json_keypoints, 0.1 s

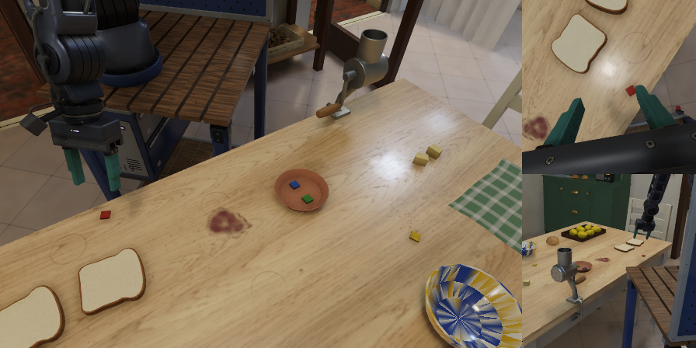R 611 113 131, 38 6 -92, -3 -100 -8, 70. Camera 939 499 604, -65 -13 -75, -21 98 2
{"arm": {"points": [565.3, 106.1, 241.2, 612.4, 158.1, 134.0, 609.6, 68.6, 127.0]}}

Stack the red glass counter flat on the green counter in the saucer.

{"arm": {"points": [560.8, 95.2, 225.3, 605.2, 151.4, 119.1, 615.6, 62.3, 114.3]}}
